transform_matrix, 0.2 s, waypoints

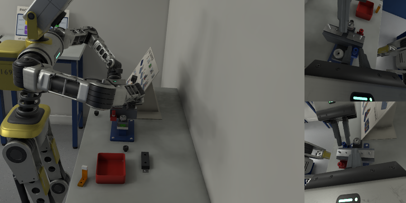R 401 50 141, -18 75 -64, 97 23 0, 0. L 351 99 121, 8 -76 -64, -99 -11 0, 22. Base. Camera 391 -1369 821, 8 90 -42, 100 -5 8
right matrix: -0.148 0.973 -0.179 0.401 0.622 0.232 0.747 0.050 0.769 -0.001 -0.640 0.141; gripper: 0.000
left matrix: 0.071 -0.994 0.084 0.351 -0.638 -0.110 -0.762 0.099 0.767 0.000 -0.642 0.121; gripper: 0.022
base: 0.000 0.000 0.000

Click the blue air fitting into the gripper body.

right matrix: -0.148 0.972 -0.181 0.400 0.627 0.233 0.743 0.050 0.765 -0.004 -0.644 0.145
left matrix: 0.072 -0.994 0.083 0.351 -0.639 -0.110 -0.761 0.099 0.765 0.002 -0.644 0.120; gripper: 0.029
